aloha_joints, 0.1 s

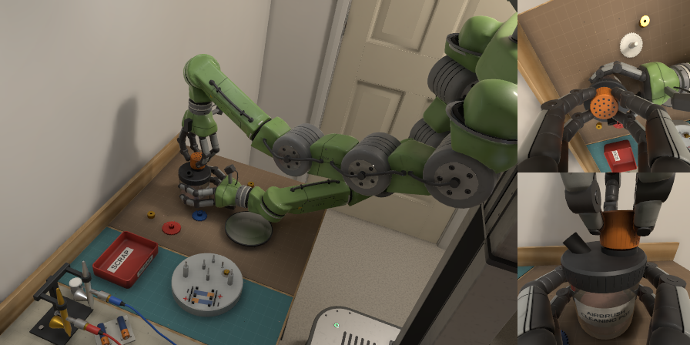R joints -36 -1 40 45 81 44 -9, 679 45 51, 99 -4 -12, -4 -100 0, 73, tips 18 -44 146, 18 45 147, -18 46 146, -18 -45 146. L joints -16 64 -3 50 122 145 119, 671 27 132, 0 0 -100, -94 33 1, 20, tips 20 18 146, 18 -19 146, -18 -20 146, -18 20 146. Torso joints 648. Base. Camera 264 901 828, 20 -77 -60, -93 -34 12
[-0.284, 1.123, -0.057, 0.873, 2.132, 2.527, 2.082, 0.16, 0.020, 0.018, 0.146, 0.018, -0.019, 0.146, -0.018, -0.020, 0.146, -0.018, 0.020, 0.146, -0.627, -0.017, 0.692, 0.779, 1.416, 0.767, -0.165, 0.58, 0.018, -0.044, 0.146, 0.018, 0.045, 0.147, -0.018, 0.046, 0.146, -0.018, -0.045, 0.146, 0.648, 0.000, 0.000, 0.000]

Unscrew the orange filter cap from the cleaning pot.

[-0.283, 1.107, -0.024, 0.855, 2.134, 2.524, 1.762, 0.26, 0.019, 0.027, 0.146, 0.018, -0.028, 0.146, -0.018, -0.029, 0.146, -0.018, 0.028, 0.146, -0.628, -0.016, 0.690, 0.779, 1.416, 0.768, -0.162, 0.46, 0.018, -0.013, 0.140, 0.018, -0.001, 0.134, -0.018, 0.000, 0.135, -0.018, 0.001, 0.133, 0.648, 0.000, 0.000, 0.000]
